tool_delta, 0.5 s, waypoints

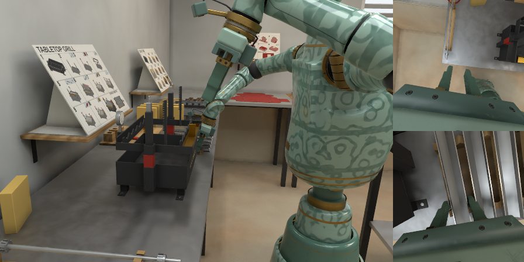R 19 459 1380, -31 95 3, 10 0 100, 46. L 29 96 622, -39 92 2, 20 7 98, 28. Base. Camera 484, 1 27 96, 100 -3 0

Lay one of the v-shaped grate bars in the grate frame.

R499501500500500501455 L500500500
